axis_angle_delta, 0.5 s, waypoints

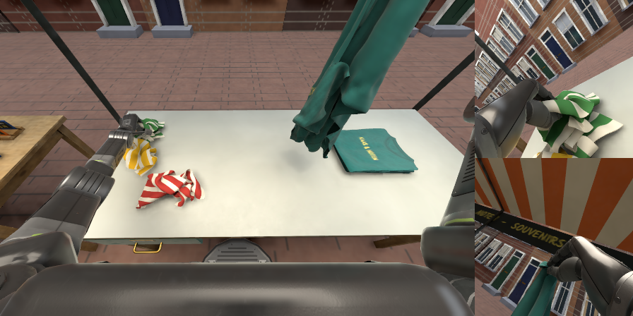R 463 -283 1680, 79 55 -26, 22 15 96, 0, tips 14 40 125, 21 52 126, 4 54 127, -13 47 122, -27 49 109. L 702 513 882, 55 15 -82, -79 -21 -57, 1, tips 16 -34 125, 22 -51 126, 4 -51 127, -13 -49 122, -28 -49 109. Base. Head 0 54. Camera 66 0 1463, 59 0 -81, 0 -100 0

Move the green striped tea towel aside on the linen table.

right position: 0.0 0.0 0.0; rotation: -0.08 -0.97 0.23 0.1; thumb: 0.5 3.4 -1.7; index: -0.2 -2.1 -0.9; middle: 0.1 -1.2 -0.6; ring: 0.0 0.0 0.0; little: 0.0 0.0 0.0
left position: 0.1 -0.2 0.0; rotation: -0.75 0.43 0.51 0.1; gripper: 0.0; thumb: 0.2 -2.8 -1.2; index: -0.3 1.4 -0.7; middle: 0.0 0.8 -0.5; ring: 0.0 -0.2 0.1; little: -0.1 -0.3 0.1
base: 0.0 0.0 0.0
